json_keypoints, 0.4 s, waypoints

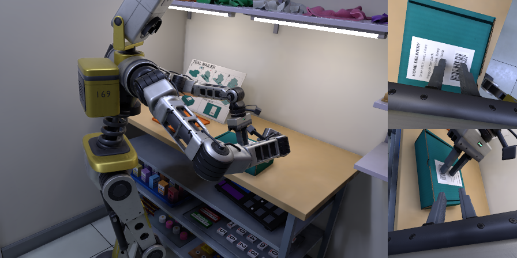R 460 -246 148, 32 84 -43, 51 23 83, 25. L 489 -122 87, 15 -31 -94, -92 -40 -1, 27. Base. Camera -259 -1086 660, 43 81 -40, 90 -44 8
{"right": {"points": [421.2, -347.1, 199.5, 448.6, -251.2, 129.2, 471.6, -241.1, 166.1]}, "left": {"points": [471.0, -84.3, 199.3, 467.0, -131.3, 86.5, 510.0, -112.5, 86.9]}, "base": [0.0, 0.0, 0.000]}

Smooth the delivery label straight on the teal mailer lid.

{"right": {"points": [421.1, -347.4, 197.7, 449.0, -251.3, 128.0, 471.8, -241.3, 165.2]}, "left": {"points": [502.6, -71.3, 203.7, 498.2, -117.8, 90.6, 541.1, -98.4, 90.8]}}
